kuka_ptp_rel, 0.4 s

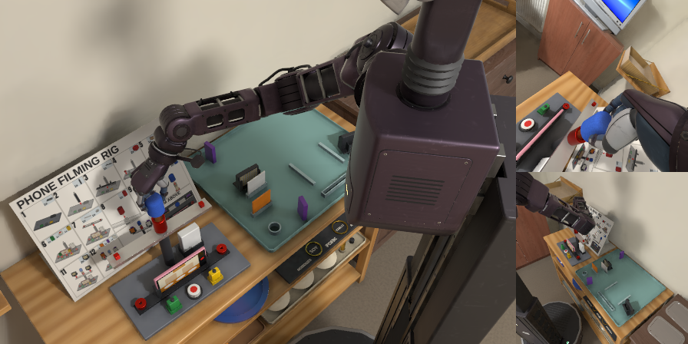R joints 32 33 -42 86 56 -57 -20, 517 -120 272, 0 -1 -100, 67 74 -1, 18, tips 12 19 104, 12 62 105, 6 38 53, -9 36 47, -19 36 43. Torso joints 927. Base. Camera 174 531 1184, 11 -64 -76, -99 -15 -1

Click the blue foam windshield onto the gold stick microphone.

PTP_REL {A1 0.23, A2 0.51, A3 0.44, A4 2.09, A5 -0.33, A6 -0.66, A7 1.27}
GRIP(3.5)
